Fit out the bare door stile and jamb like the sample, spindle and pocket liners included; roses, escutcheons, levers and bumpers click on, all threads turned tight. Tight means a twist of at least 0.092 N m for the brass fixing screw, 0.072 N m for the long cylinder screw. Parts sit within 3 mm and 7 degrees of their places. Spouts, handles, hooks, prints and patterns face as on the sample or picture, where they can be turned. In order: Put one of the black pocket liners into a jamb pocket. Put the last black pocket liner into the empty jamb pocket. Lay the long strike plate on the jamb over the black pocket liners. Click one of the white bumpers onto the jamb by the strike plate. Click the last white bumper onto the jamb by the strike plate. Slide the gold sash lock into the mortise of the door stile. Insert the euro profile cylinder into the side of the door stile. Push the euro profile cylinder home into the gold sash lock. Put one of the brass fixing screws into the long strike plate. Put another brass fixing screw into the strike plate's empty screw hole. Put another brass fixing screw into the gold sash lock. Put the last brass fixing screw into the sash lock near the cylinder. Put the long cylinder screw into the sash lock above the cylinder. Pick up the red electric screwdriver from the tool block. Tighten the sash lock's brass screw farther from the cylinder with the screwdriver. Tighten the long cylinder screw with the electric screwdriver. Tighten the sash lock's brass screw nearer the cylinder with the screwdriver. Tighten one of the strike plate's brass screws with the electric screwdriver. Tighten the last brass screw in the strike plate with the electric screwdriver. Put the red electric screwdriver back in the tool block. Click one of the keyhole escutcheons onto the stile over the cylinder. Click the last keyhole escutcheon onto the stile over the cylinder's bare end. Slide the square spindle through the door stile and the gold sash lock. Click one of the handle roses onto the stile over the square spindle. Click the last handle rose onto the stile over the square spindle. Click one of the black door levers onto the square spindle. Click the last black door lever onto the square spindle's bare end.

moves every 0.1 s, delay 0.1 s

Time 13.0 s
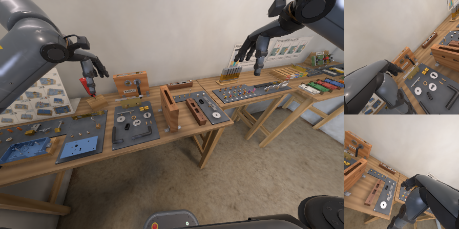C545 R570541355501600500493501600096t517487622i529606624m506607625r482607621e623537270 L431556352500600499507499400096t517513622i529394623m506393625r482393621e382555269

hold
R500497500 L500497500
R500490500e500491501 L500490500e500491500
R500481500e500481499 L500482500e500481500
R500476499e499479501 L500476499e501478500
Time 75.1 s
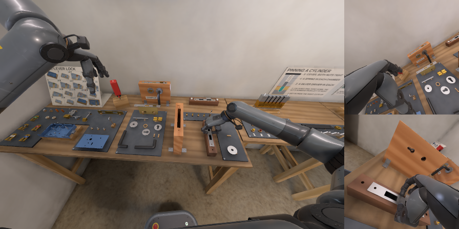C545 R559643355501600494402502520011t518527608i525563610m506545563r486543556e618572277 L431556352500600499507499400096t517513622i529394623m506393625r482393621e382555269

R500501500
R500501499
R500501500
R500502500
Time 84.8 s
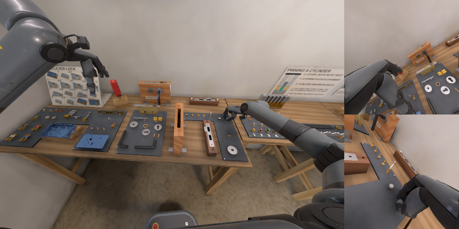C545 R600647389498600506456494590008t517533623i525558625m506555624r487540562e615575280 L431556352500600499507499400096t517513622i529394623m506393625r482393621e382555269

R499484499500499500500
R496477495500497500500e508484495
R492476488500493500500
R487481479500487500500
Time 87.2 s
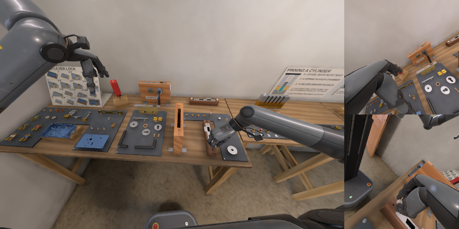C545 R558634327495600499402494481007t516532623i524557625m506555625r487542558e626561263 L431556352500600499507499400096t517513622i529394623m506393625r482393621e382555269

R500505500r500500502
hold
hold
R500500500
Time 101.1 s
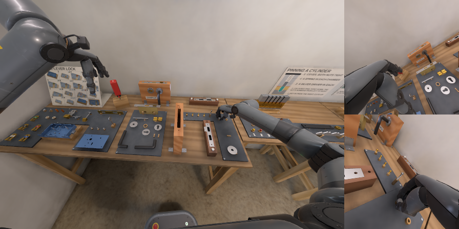C545 R588646390498600505456495590006t516535624i525560625m506555624r487541560e614577281 L431556352500600499507499400096t517513622i529394623m506393625r482393621e382555269

R491473495500497500500r500500499e508485497
R478476489500493500500i500494498e508485495
R465483484500490500500t502507498
R458488481500488500500
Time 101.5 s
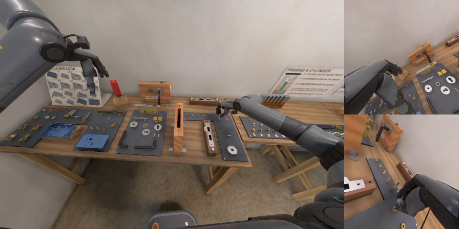C545 R585637388498600505453494588006t516535624i525560625m506555624r487541560e617571280 L431556352500600499507499400096t517513622i529394623m506393625r482393621e382555269

R458489480500488500500t502508498r500501499
R464495483500490500500t501508498m500498499
R472503487500492500500
R483509492499495501500
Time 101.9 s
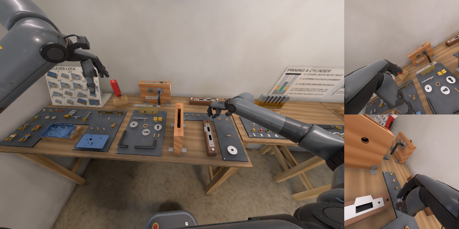C545 R568632380497600505439494579006t517535624i525560625m506555624r487542559e618570279 L431556352500600499507499400096t517513622i529394623m506393625r482393621e382555269

R494510497
R499508500
R500504500
R500501500
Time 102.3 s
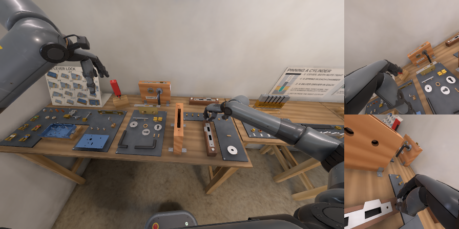C545 R561636378496600504435495576006t516535624i525560625m506555624r487542559e617572279 L431556352500600499507499400096t517513622i529394623m506393625r482393621e382555269

hold
R500500500
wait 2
R501502500499499500500
R501503500498499501500
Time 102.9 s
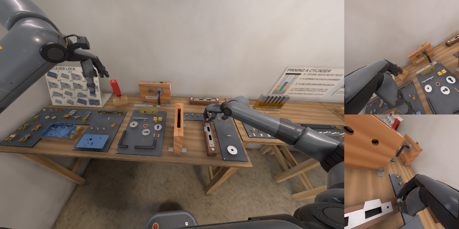C545 R561636378496600504435494576006t516535624i525560625m506555624r487542559e617573279 L431556352500600499507499400096t517513622i529394623m506393625r482393621e382555269

R501503500
R501503499499500502500
R501502499499500501500
hold
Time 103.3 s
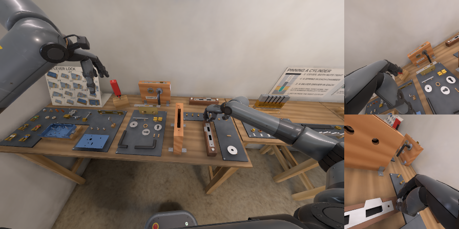C545 R562638377494600502434495575006t516535624i525560625m506555624r487542559e616573280 L431556352500600499507499400096t517513622i529394623m506393625r482393621e382555269

R500500500
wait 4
R500501500
R500502501
R500503501
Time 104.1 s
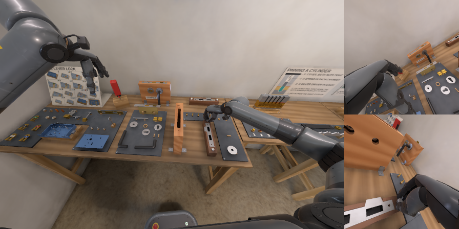C545 R562638377494600501434495575006t516535624i525560625m506555624r487542559e616573280 L431556352500600499507499400096t517513622i529394623m506393625r482393621e382555269

hold
R500501500
R500501500
R500502500
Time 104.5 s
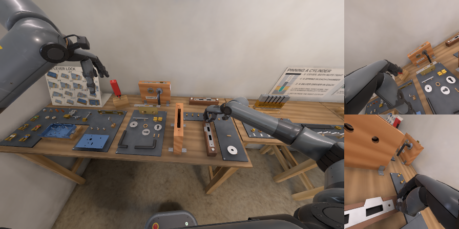C545 R562639378494600501434495575006t516535624i525560625m506555624r487542559e616574280 L431556352500600499507499400096t517513622i529394623m506393625r482393621e382555269

R500502500
R500502500
R500503500
R500500500
hold
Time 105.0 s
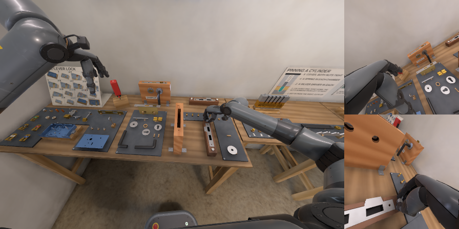C545 R562639378494600502434495575006t516535624i525560625m506555624r487542559e616574281 L431556352500600499507499400096t517513622i529394623m506393625r482393621e382555269

hold
hold
hold
hold
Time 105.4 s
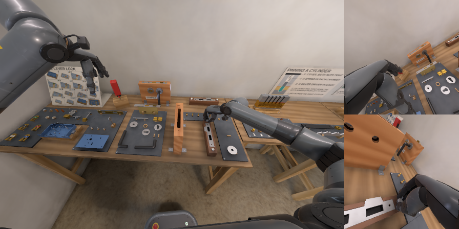C545 R562639378494600501434495575006t516535624i525560625m506555624r487542559e616574280 L431556352500600499507499400096t517513622i529394623m506393625r482393621e382555269

Rt501506499m500499500
Rt500502500i500498500
Rt500499500i500501500m500501500
Ri500501500
Rt500498500i500502500m500502500
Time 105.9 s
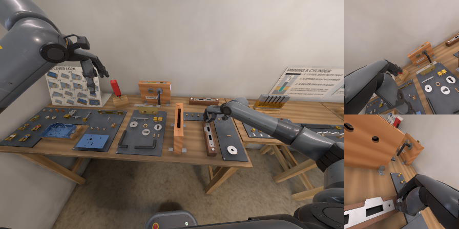C545 R562639378494600501434495575008t516534624i525561625m506556625r487542559e616574280 L431556352500600499507499400096t517513622i529394623m506393625r482393621e382555269

Rt500497500i500502500m500503500
Rt500496500i500503500m500504500
Rm500502500
Rt500496500i500500499
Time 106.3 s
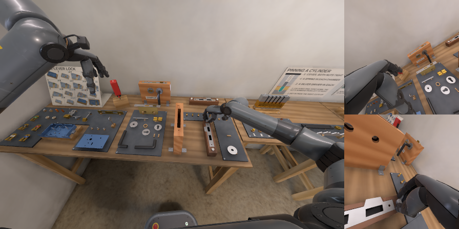C545 R562639378494600501434495575013t516532624i525564625m506559625r487542559e616574280 L431556352500600499507499400096t517513622i529394623m506393625r482393621e382555269

Ri500499500
Ri500499500
R498496500499500498500
R497492501499500496500
R496491502499500496500t500501500i500499500m500502500r500499502
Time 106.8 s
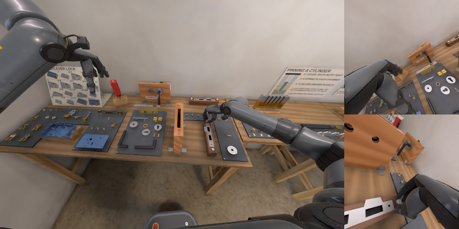C545 R561638378496600500434497575016t516529624i525563625m506559625r487542558e615574281 L431556352500600499507499400096t517513622i529394623m506393625r482393621e382555269

R497493501499500497500t500502500r500499505
R498496500500500498500t500503500r500499505
R500499500500500499500r500499505
Rr500499504
